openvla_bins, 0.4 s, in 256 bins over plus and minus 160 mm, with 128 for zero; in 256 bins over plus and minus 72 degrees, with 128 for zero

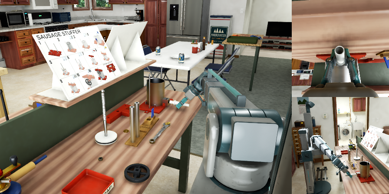R 202 48 1436, -55 63 55, -45 33 -83, 20. Base. Camera 603, 0 -93 -37

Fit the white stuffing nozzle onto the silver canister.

125 127 130 128 127 127 28 128 128 128
